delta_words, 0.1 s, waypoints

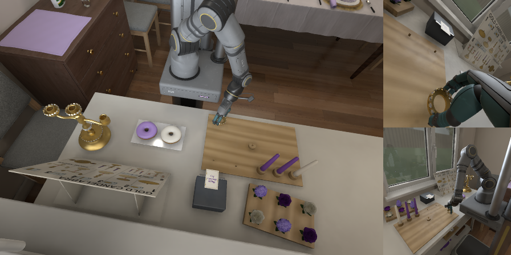R 177 758 505, -1 100 0, -67 -1 -74, 49, tips 13 6 105, 18 67 106, 3 68 105. Base. Camera 1597, 4 86 52, 100 -5 0

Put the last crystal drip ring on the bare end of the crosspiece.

R left 41 up 50 near 77 cw 5 close 14t501511500i500493499m500498499 B500501500
